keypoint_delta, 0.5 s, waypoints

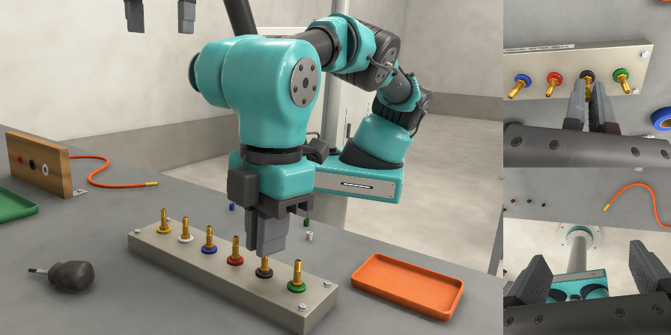R -165 -37 760, 0 100 0, -93 0 36, 94. L 24 217 435, 0 100 1, 61 1 -79, 9. Camera 288, 1 28 96, 100 -3 0

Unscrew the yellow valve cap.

R500500500 L500500501507500524494500472
